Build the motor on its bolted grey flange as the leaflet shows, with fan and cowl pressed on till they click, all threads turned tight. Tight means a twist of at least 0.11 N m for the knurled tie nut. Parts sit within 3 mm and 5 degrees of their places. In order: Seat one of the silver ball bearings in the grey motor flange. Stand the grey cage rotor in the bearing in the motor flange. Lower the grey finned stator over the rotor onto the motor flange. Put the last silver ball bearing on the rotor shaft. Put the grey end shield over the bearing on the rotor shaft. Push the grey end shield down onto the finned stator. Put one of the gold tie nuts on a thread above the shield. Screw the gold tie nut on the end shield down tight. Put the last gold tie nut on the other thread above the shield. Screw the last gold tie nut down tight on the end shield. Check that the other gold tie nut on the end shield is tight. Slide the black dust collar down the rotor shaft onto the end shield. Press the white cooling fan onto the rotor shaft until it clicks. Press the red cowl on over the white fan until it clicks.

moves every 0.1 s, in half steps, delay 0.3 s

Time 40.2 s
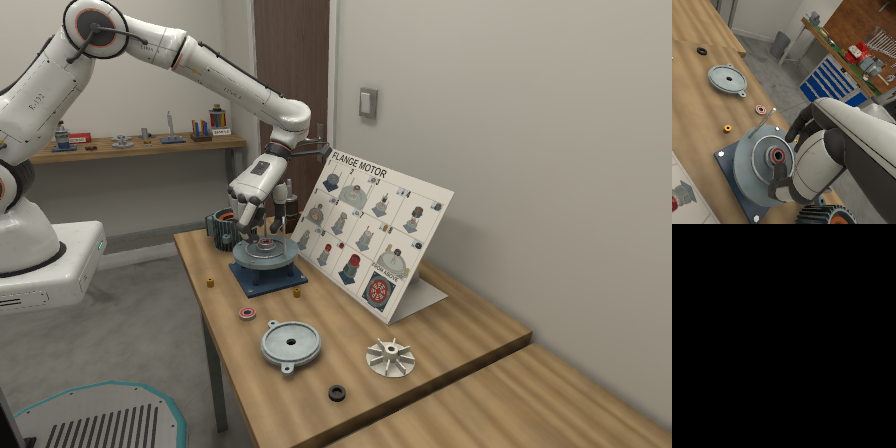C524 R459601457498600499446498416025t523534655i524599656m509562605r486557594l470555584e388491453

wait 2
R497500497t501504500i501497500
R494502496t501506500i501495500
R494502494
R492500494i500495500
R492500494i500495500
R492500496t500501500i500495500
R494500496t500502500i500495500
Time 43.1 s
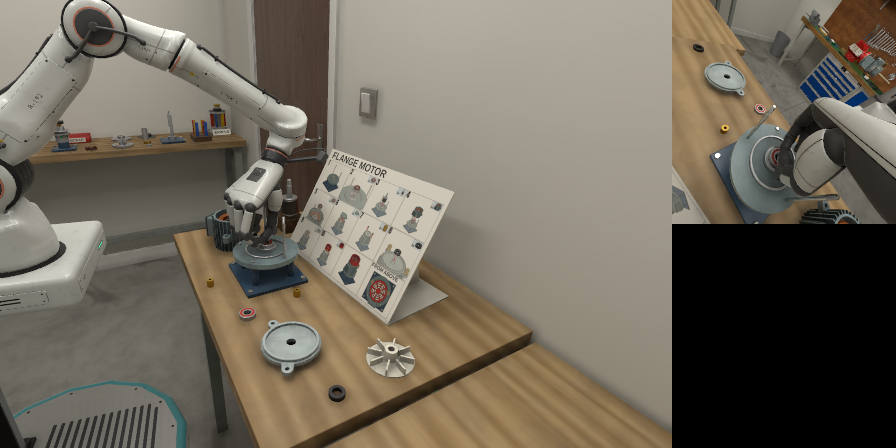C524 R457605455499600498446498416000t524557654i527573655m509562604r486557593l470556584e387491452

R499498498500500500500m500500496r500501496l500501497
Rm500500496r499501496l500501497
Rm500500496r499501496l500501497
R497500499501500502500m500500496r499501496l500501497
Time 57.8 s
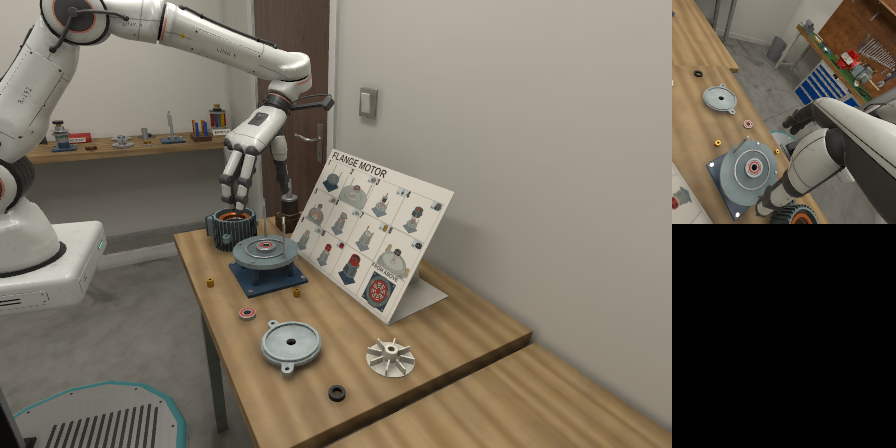C524 R459574457497600499446497416136t521484675i533646678m509645678r486557594l469556585e381486450

R503492545500480500500t500512501i500485501m500487500
R505496562499468498500t500515501m500487500
R507500569499458498500t500513500i500491499m500487500
R508502571501450497500t500513500i500489500m500488500
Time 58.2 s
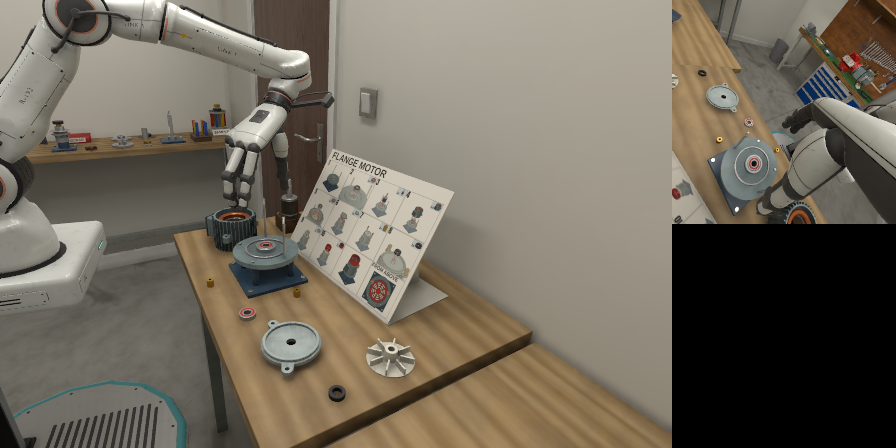C524 R459573461496600499450497413131t521488676i534640679m509642678r486557594l469556585e381486451

R507502569502446499500t500513500i500488500m500488500
R505502564501444497500t500504500i500498500m500499500l501500499
R505504562503442497500t500511500i500496500m500496500r500501498l501500497
R504504560503442497500t500503500i500496500m500496500r500500501l501500500
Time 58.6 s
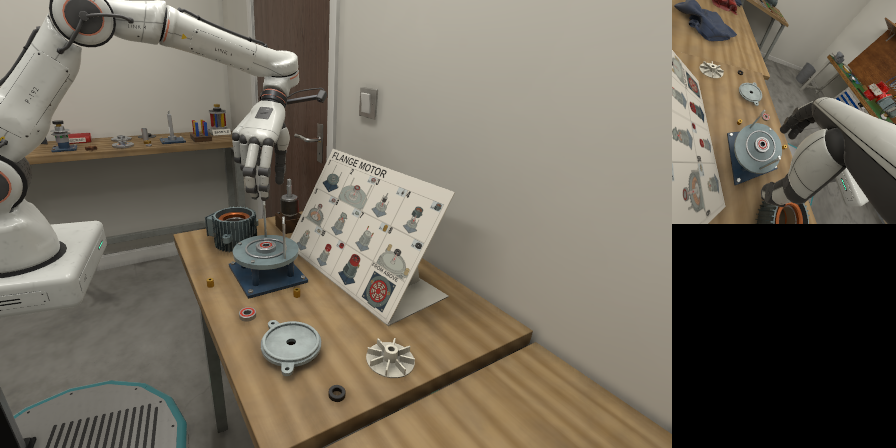C524 R461574476497600498481497402098t521506676i534626678m509625678r486557594l469556585e378487457

R506502559503442497500t500504500m500495500r500500501l500500501
R506502559504442499500t500505500i500497500m500497500r500500501l500500501
R506502559504442499500t501515499i499493500m500494499r500500496l500500497
R507504561504442499500t500499500i500499500m500499500r499500500l501500500
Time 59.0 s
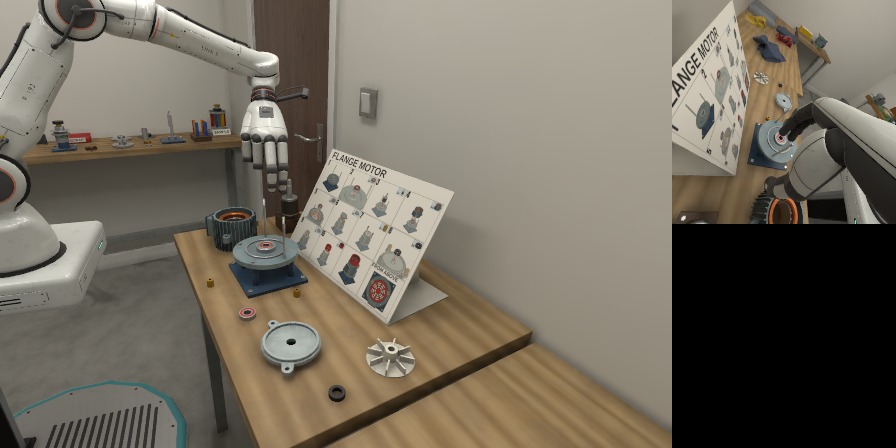C524 R462575489498600497520498402084t521515677i534621678m509621678r486557593l470556583e372484460

R507504563503444497500i500501500r500500501l500500501
R506506566503446497500m500503501
R507508568504450499500
R508508565504458499500
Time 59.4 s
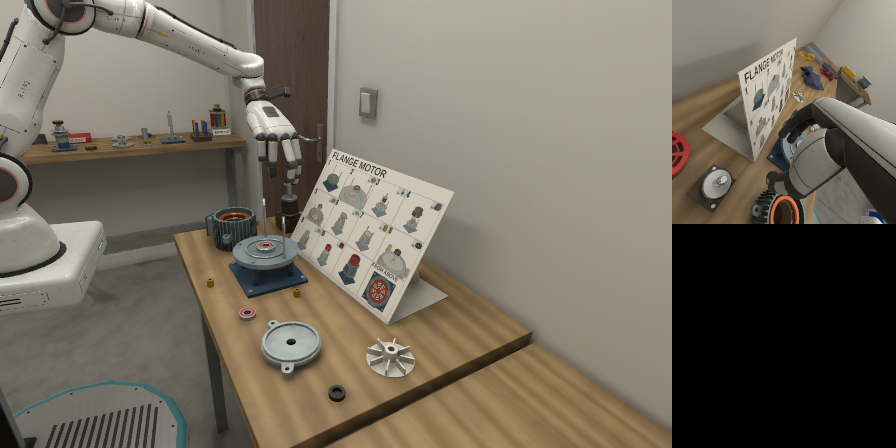C524 R464577504499600498564499423073t522521676i533615678m509616677r486557592l470556584e367482461

R507508557504470499500
R504510549504480499500
R504510535504490499500
R502510518
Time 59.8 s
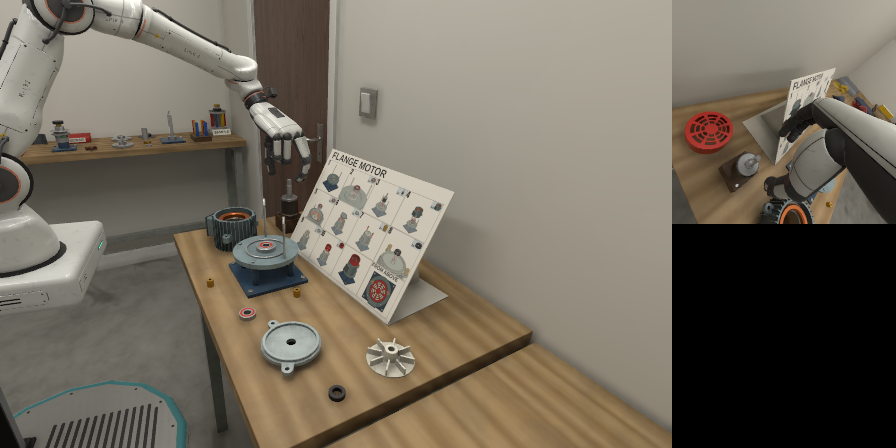C524 R466579519499600498586500449081t521515677i534617678m509618678r486557594l470556585e365482462

R500506506
hold
hold
hold
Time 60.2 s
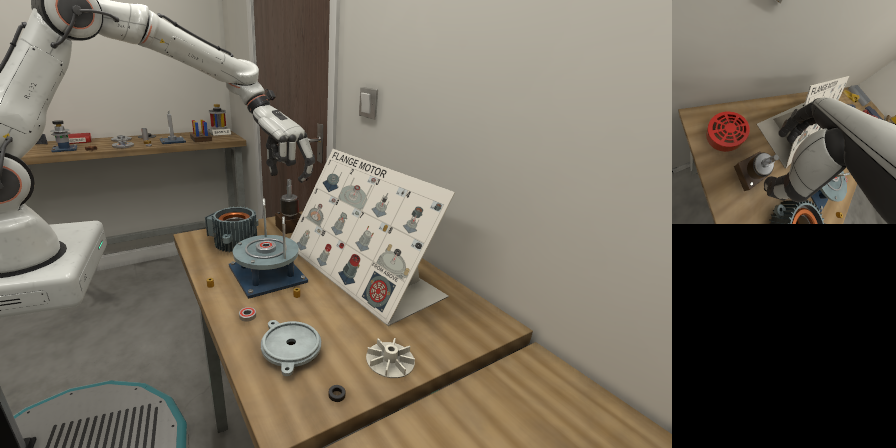C524 R466582526500600499589500455081t521515677i534617678m509618678r486557594l470556585e367484465

hold
R499498498
R501506497
R501520496
R501540496
R499556496502498499500
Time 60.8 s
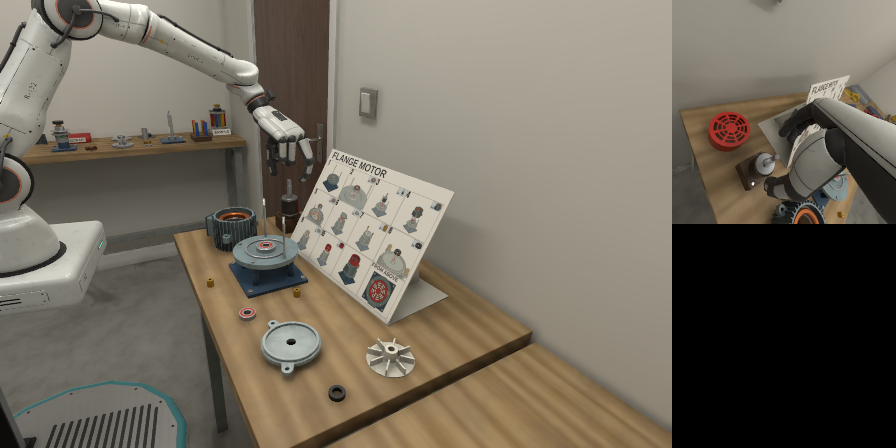C524 R466582526500600500589500455081t521515677i534617678m509618678r486557594l470556585e367484465

R499562496
R499556496
R499542498
R499530496
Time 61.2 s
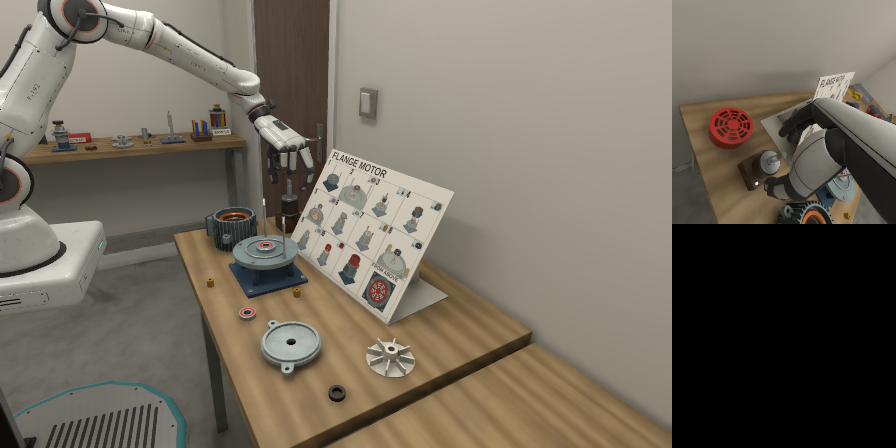C524 R467590526500600500590500455081t521515677i534617678m509618678r486557594l470556585e369485467

R499516498
hold
hold
hold
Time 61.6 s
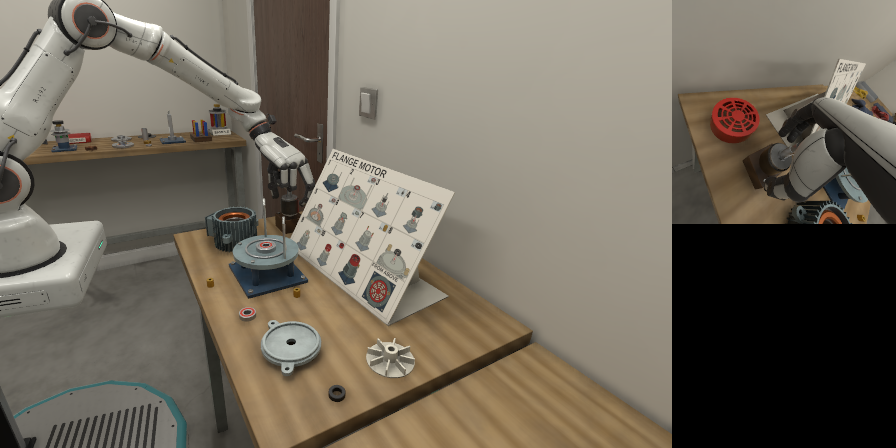C524 R467601526500600500590500456081t521515677i534617678m509618678r486557594l470556585e371488469

hold
hold
hold
R499496496
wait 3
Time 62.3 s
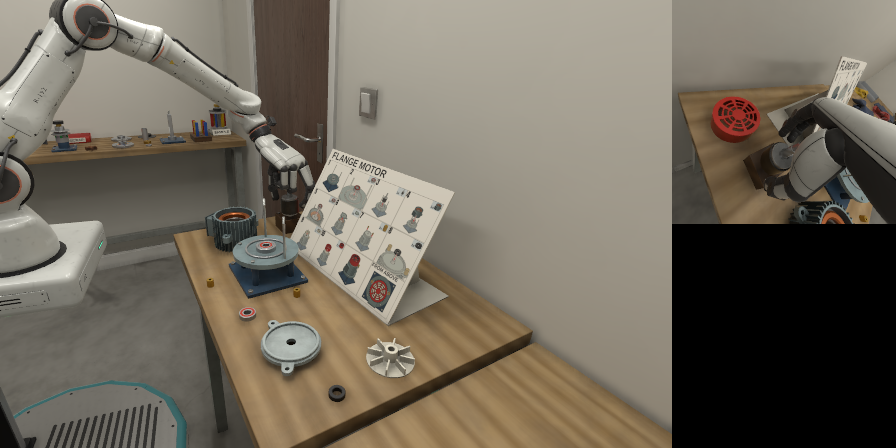C524 R467601526500600500590500456081t521515677i534617678m509618678r486557594l470556585e371488470

Rt500506500i500495500m500495500
hold
Rt500506500i500495500m500495500
Rt500504500i500495500m500495500
Rt500504500i500495500m500495500
Ri500495500m500495500
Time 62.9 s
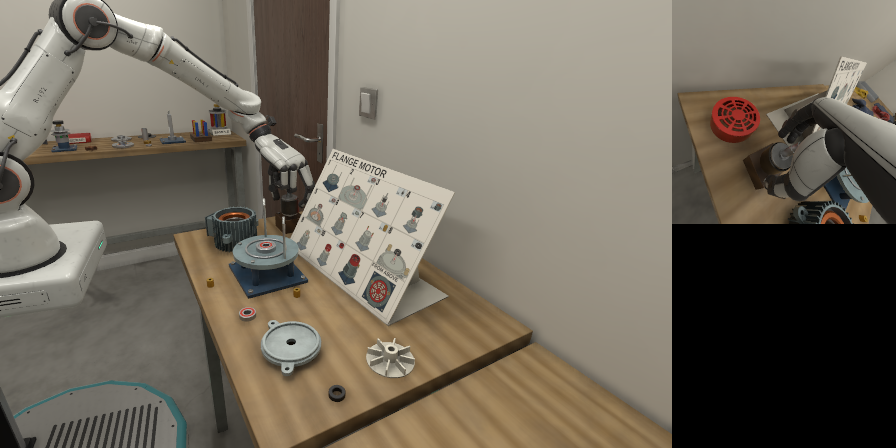C524 R467601526500600500590500456073t521519677i533614678m509614678r486557594l470556585e371488470

Rt500504500i500495500m500495500
Rt500504500i500495500m500495500
Rt500504500i500495500m500495500
Rt500504500i500495500m500495500
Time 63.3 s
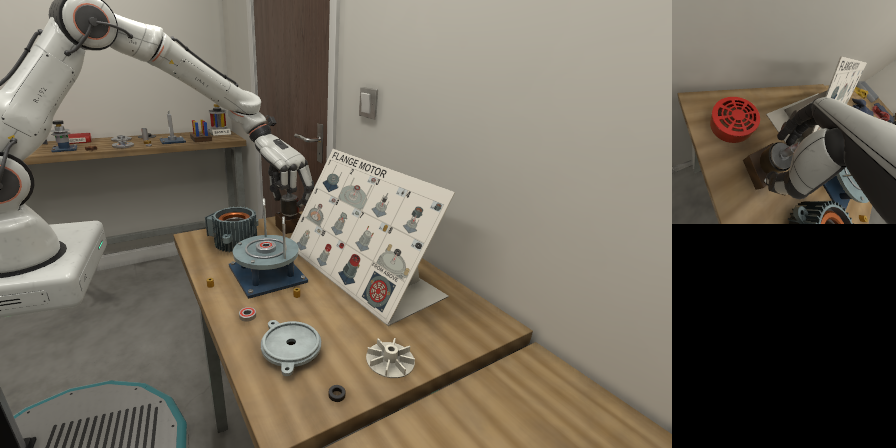C524 R467601526500600500590500456063t522524677i533608678m509608678r486557594l470556585e371488470

Rt500504500i500495500m500495500
Rt500499500i500495500m500495500
Ri500495500m500495500
Rt500507499i500497499m500497499r500500499l500500499
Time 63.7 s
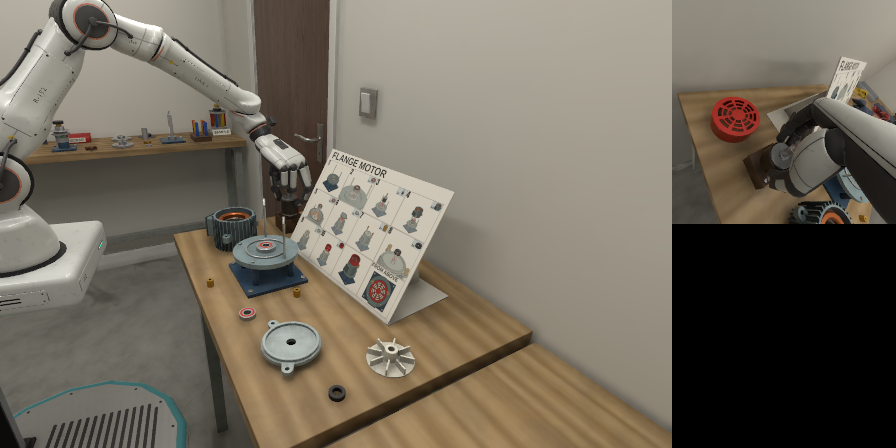C524 R467601526500600500590500456054t522527677i533602678m509603678r486557594l470556585e371488470

Rt501521496i499493498m500493497r500500496l501500497
Rt502532493i498488497m500488495l501501496
Rt502532492i498486496m499486495r500500496l501501496
Rt503532492i498484496m499485495r500500496l501501496
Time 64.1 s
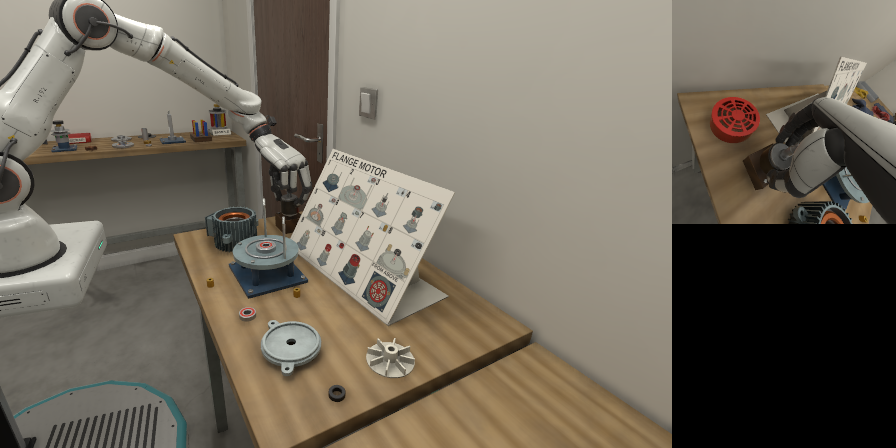C524 R467601526500600500590500456049t522527677i534598678m509598678r486557594l470556585e371488470

Rr500500496
Rr500501496l500501497
Rr500501496l500501497
R499490498
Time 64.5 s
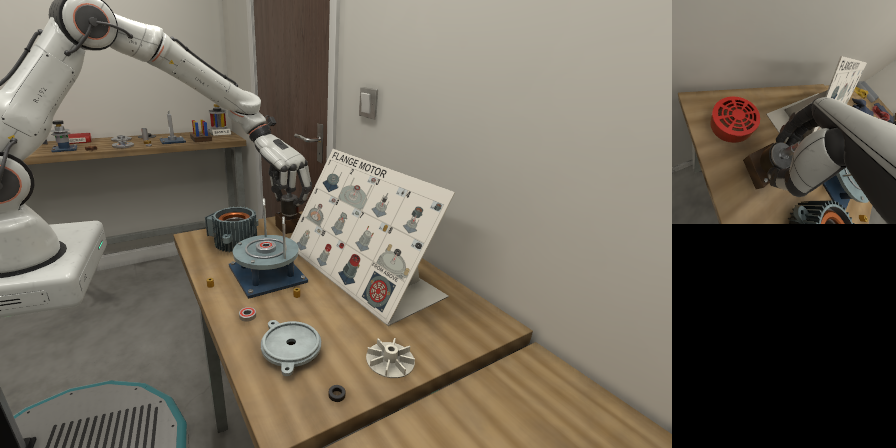C524 R467601526500600500590500456046t522531676i533598678m508598678r486557588l470557580e371488470

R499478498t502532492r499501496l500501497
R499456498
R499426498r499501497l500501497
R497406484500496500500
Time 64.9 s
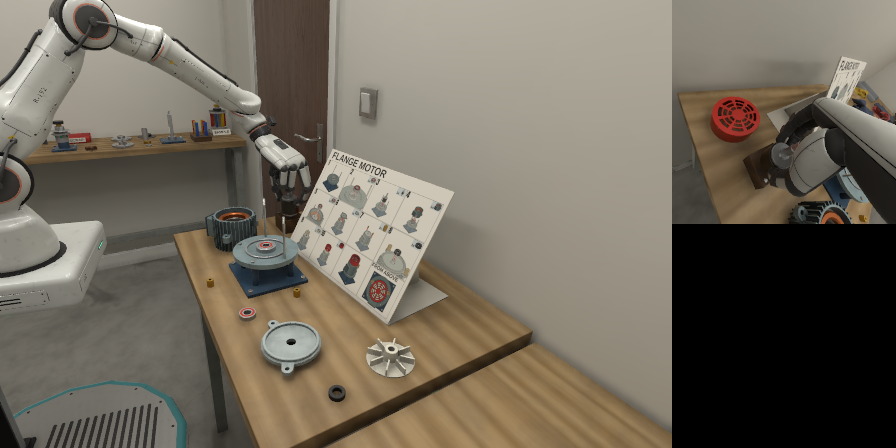C524 R467601526500600500590500456046t522531676i533598678m508598678r486558584l470558576e371488470

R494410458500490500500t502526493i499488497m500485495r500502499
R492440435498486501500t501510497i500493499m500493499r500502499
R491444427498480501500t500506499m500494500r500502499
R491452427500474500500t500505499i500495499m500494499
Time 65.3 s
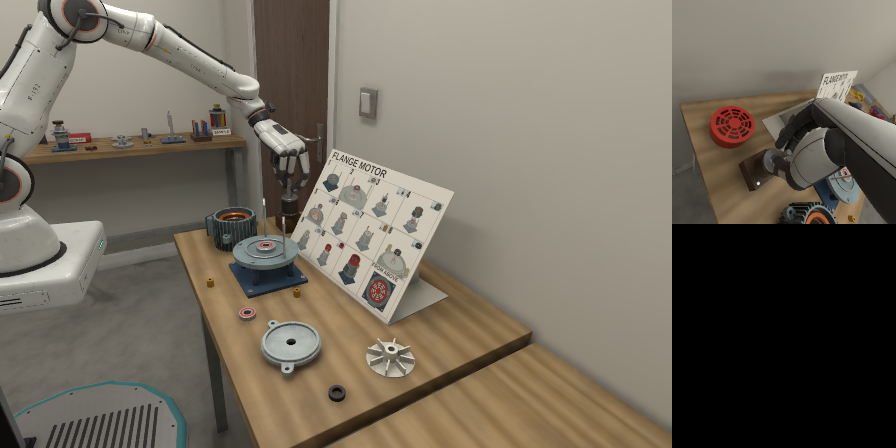C524 R467588526501600500590500457008t523556671i532584674m508585674r486559580l469559573e367484465

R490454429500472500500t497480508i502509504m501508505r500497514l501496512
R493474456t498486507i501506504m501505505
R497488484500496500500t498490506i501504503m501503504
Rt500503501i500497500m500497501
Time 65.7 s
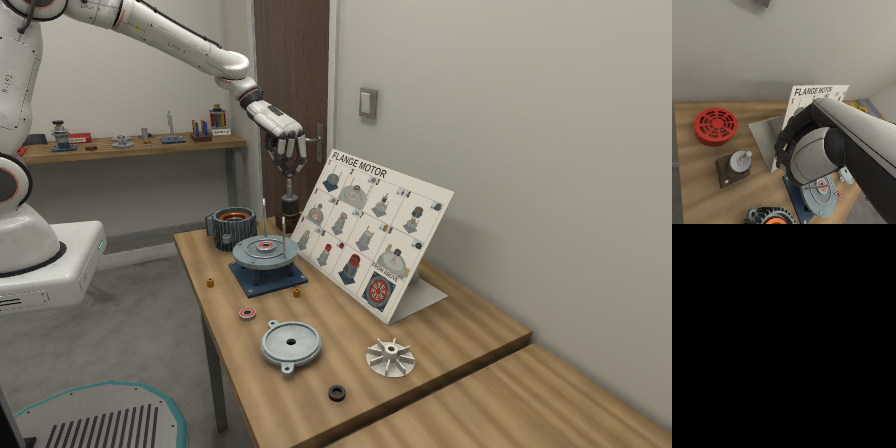C524 R466576513500600500595500468000t524564669i532579674m508578673r486560579l469559572e358475451

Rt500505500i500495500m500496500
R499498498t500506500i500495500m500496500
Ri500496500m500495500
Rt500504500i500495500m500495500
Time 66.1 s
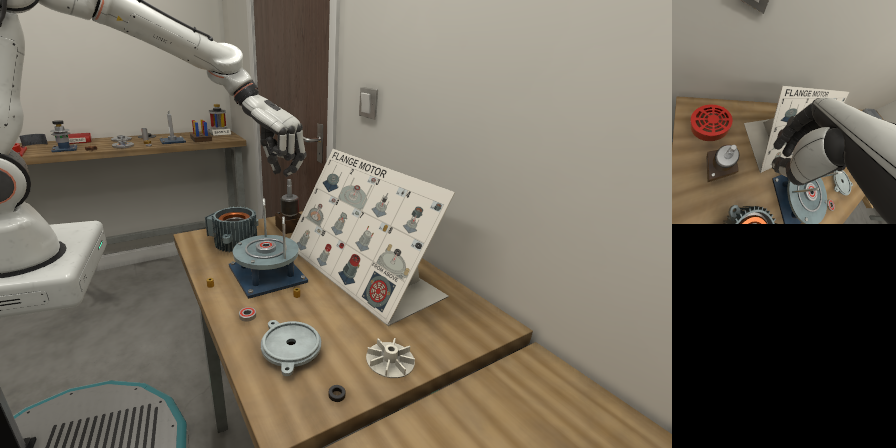C524 R465572506500600500598500478011t521551677i534584678m509582678r486557593l470555584e354473447

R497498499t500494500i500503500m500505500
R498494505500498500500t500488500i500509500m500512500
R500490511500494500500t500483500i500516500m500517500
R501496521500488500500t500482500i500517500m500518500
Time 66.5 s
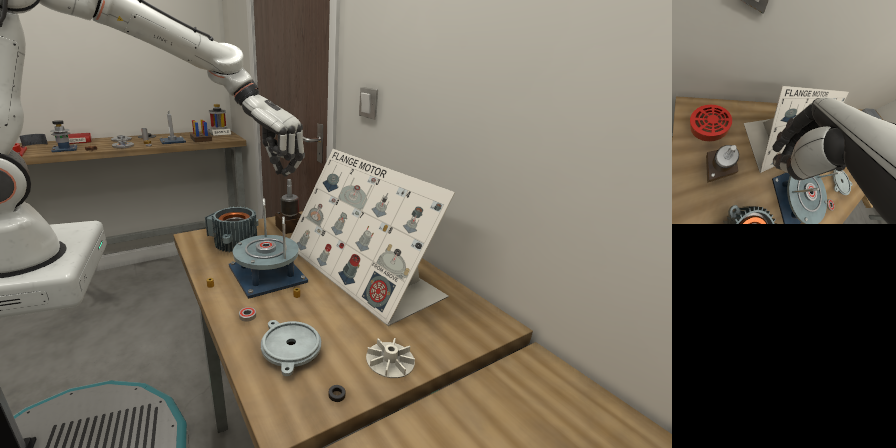C524 R465572506500600500598500478000t521557677i534579678m509576678r486557593l470555584e354473447

R502506531500478500500t500482500i500518500m500518500
R504512537500468500500t500482500i500517500m500518500
R502514537502460499500t500482500i500517500m500517500
R502516535502460499500t500486500i500513500m500513500
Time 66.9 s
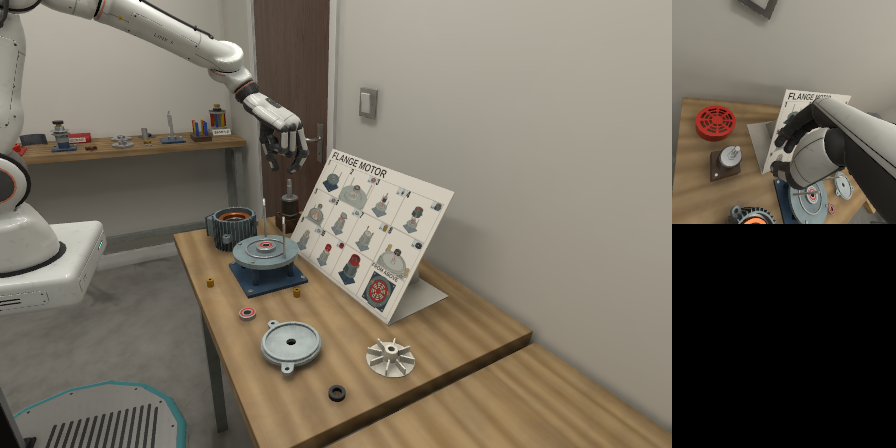C524 R465571508500600500598500481025t521543677i534590678m509590678r486557593l470555584e355474447

R504516535502462499500t500491500i500508500
R503516533502466499500
R502516529502472499500
R503518527504482499500
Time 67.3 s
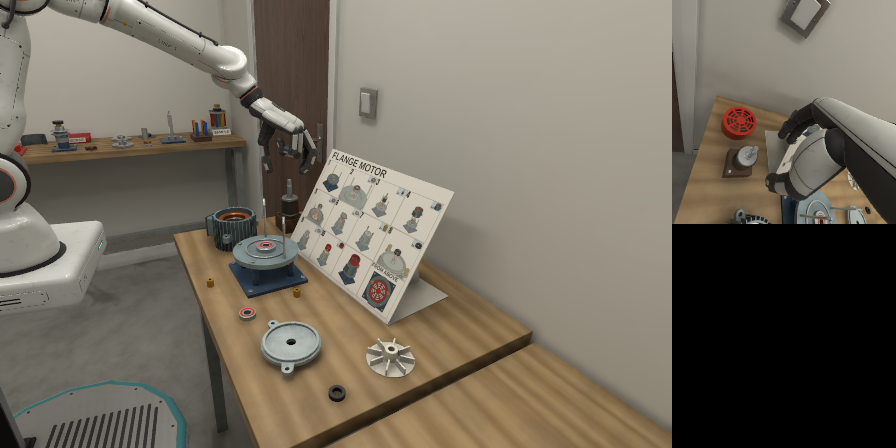C524 R466574516500600499600500506070t521521677i534612678m509613678r486557593l470555584e357474449

R501520521504492499500
R500518513502496499500
R499512504
hold
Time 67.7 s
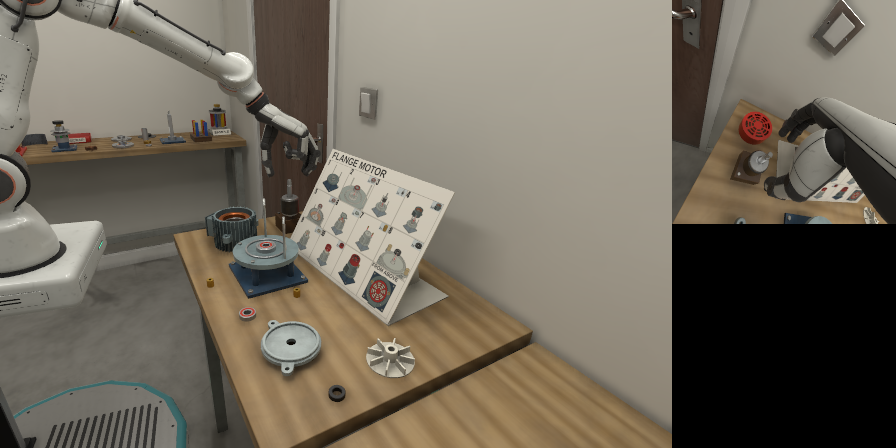C524 R467579524500600499595500530081t521515677i534618678m509618678r486557593l470555584e360476451

R497500499
hold
hold
R497512497
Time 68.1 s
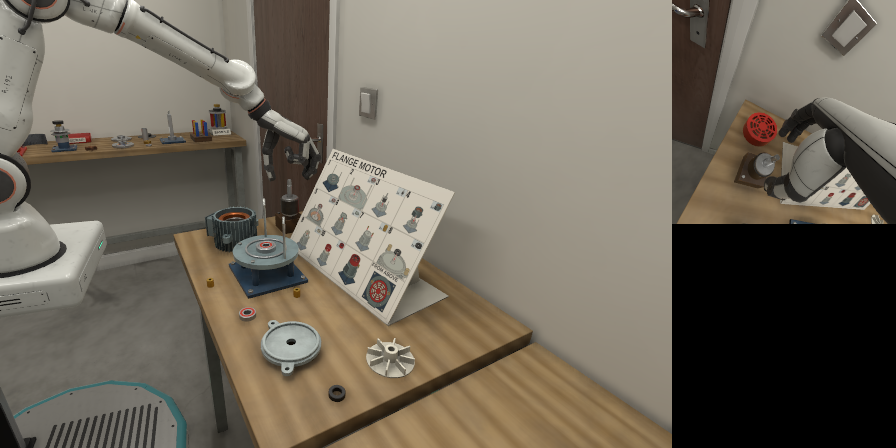C524 R467582526500600500595500532081t521515677i534618678m509618678r486557593l470555584e362477452

R496530495
R497550497
R499560498502502499500
R497562499
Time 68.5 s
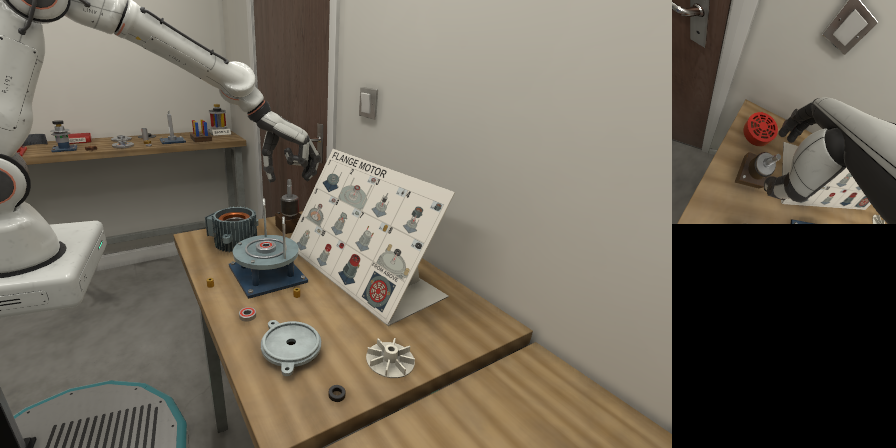C524 R466584526500600500595500532081t521515677i534618678m509618678r486557593l470555584e362477452

R497554499
R499536498
R499522496500500500500
R499510496
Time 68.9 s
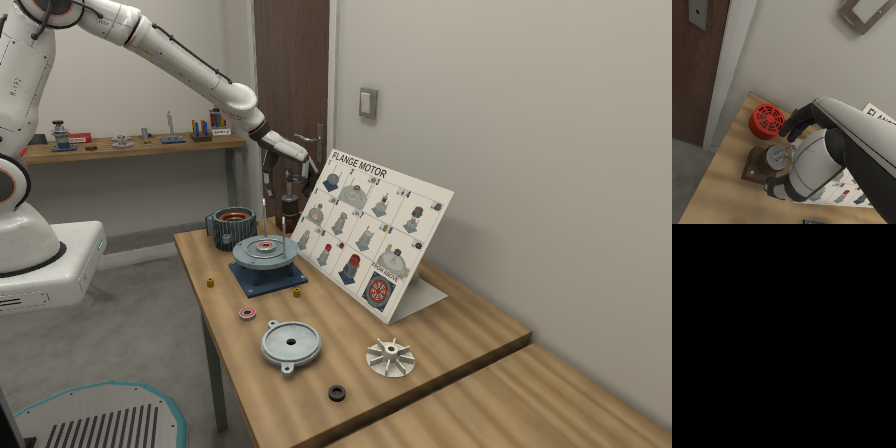C524 R466596526500600500595500531081t521515677i534618678m509618678r486557593l470555584e366479455

hold
hold
hold
Rt500507500i500495500m500495500
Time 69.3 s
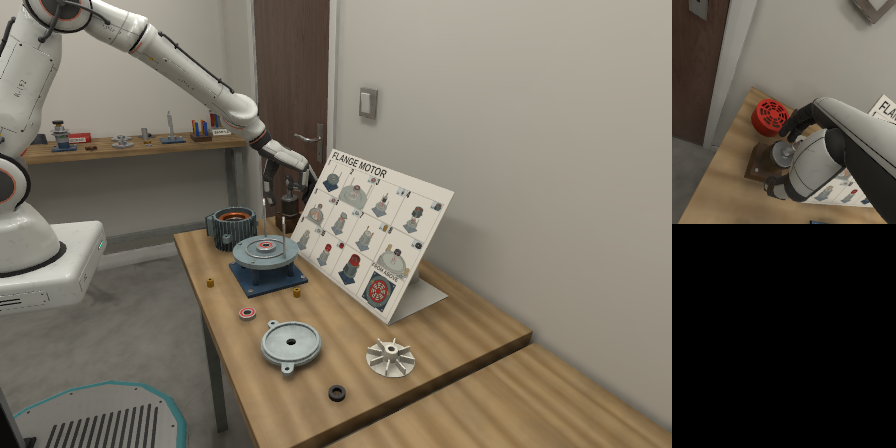C524 R466602526500600500595500531081t521515677i534618678m509618678r486557593l470555584e368481457

hold
Rt500507500i500495500m500495500
Rt500504500i500495500m500495500
Rt500503500i500495500m500495500
Rt500503500i500495500m500495500
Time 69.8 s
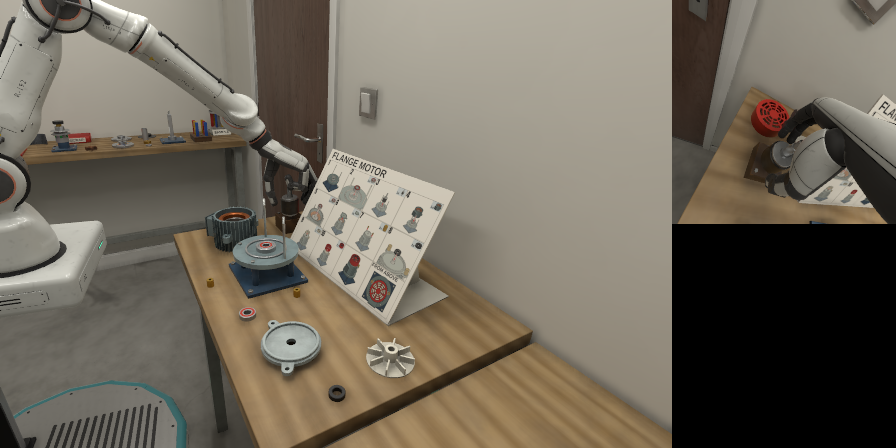C524 R466602526500600500595500531071t521521677i534613678m509614678r486557593l470555584e368481457

Rt500504500i500495500m500495500
Rt500504500i500495500m500495500
Rt500504500i500495500m500495500
Rt500504500i500495500m500495500
